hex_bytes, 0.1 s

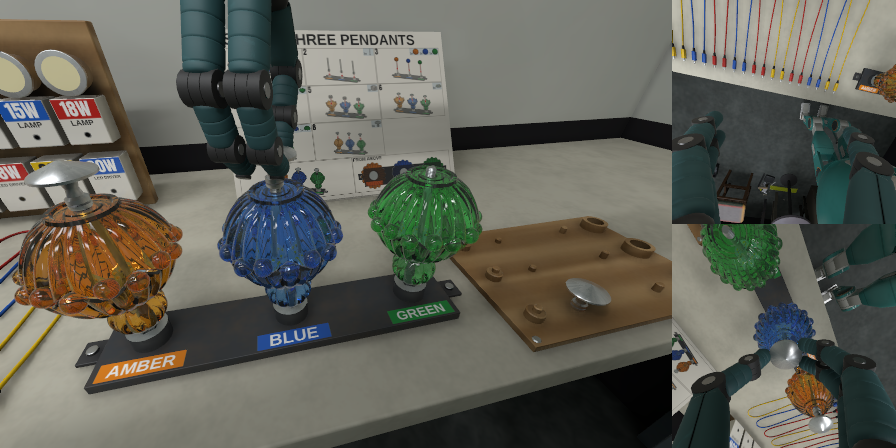R -46 59 198, 0 100 -1, -15 -1 -99, 29, tips 0 -23 145, 12 23 146, -12 23 146. L -424 -50 13, 0 100 0, 93 0 37, 126, tips 0 75 145, 12 -74 147, -12 -74 147. Base. Head -18 32. Camera 242, 0 53 85, 100 0 0

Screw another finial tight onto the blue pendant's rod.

80E7F780080A80BAE2E3D800800800800800800800800800800800800800800800000800800800800800800800800800800800800800800
